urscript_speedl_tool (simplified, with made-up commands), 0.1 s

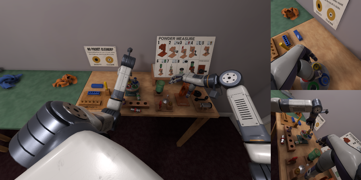R 241 429 412, -26 94 22, -71 -34 62, 96, tips 15 -12 123, 21 106 124, 4 106 125, -13 107 122, -28 104 102. L -57 514 639, 39 84 38, 91 -29 -29, 19, tips 15 -23 125, 15 -71 126, 7 -43 73, -10 -41 64, -22 -40 59. Base. Head 42 47. Camera 1484, 0 73 69, 100 0 0

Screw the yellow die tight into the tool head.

right: speedl(in_tool([0.000, 0.000, 0.000, 0.00, 0.00, 0.00]), a=5)
right: rq_move(0)
right: set_thumb([0.000, 0.000, 0.000])
right: set_index([0.000, 0.000, 0.000])
right: set_middle([0.000, 0.000, 0.000])
right: set_ring([0.000, 0.000, 0.000])
right: set_little([0.000, 0.000, 0.000])
left: speedl(in_tool([-0.018, -0.023, 0.052, 0.51, -0.92, -0.87]), a=5)
left: rq_move(204)
left: set_thumb([0.000, 0.000, 0.000])
left: set_index([0.000, 0.000, 0.000])
left: set_middle([0.000, 0.000, 0.000])
left: set_ring([0.000, 0.000, 0.000])
left: set_little([0.009, 0.010, 0.008])
set_base([0.000, 0.000, 0.00])
set_head([0.00, 0.00])
